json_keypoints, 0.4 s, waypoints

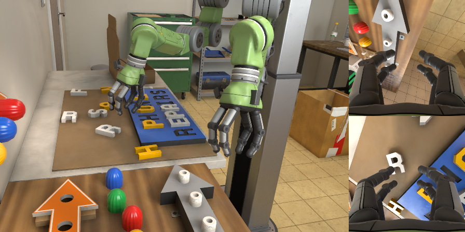R 502 149 907, 25 -3 -97, -77 -61 -18, 49, tips 18 -34 146, 18 32 147, -18 32 147, -18 -31 146. L 305 561 962, 18 31 -93, -95 -20 -25, 50, tips 18 33 147, 18 -33 147, -18 -33 147, -18 33 146. Base. Camera 610 1105 1292, -26 -88 -39, -96 26 6
{"right": {"points": [472.0, 152.8, 1022.9, 529.2, 170.3, 913.3, 475.8, 127.8, 900.6], "thumb": [18.4, -33.9, 146.5], "index": [18.4, 31.6, 146.6], "middle": [-18.4, 31.6, 146.6], "ring": [-18.4, -31.4, 146.5]}, "left": {"points": [283.5, 523.3, 1073.6, 272.0, 553.6, 952.9, 338.4, 567.9, 970.5], "thumb": [18.4, 32.9, 146.8], "index": [18.4, -33.2, 146.6], "middle": [-18.4, -32.7, 146.6], "ring": [-18.4, 32.9, 146.4]}, "base": [0.0, 0.0, 0.000]}

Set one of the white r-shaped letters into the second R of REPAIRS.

{"right": {"points": [532.0, 178.0, 992.2, 592.0, 180.7, 881.5, 543.6, 121.3, 880.3], "thumb": [18.4, -36.5, 146.8], "index": [18.4, 36.7, 147.0], "middle": [-18.4, 36.7, 147.1], "ring": [-18.4, -36.3, 147.0]}, "left": {"points": [284.1, 523.6, 1073.2, 272.3, 553.8, 952.4, 339.1, 568.2, 970.1], "thumb": [18.4, 33.0, 146.8], "index": [18.4, -33.7, 146.5], "middle": [-18.4, -33.0, 146.7], "ring": [-18.4, 32.7, 146.9]}}
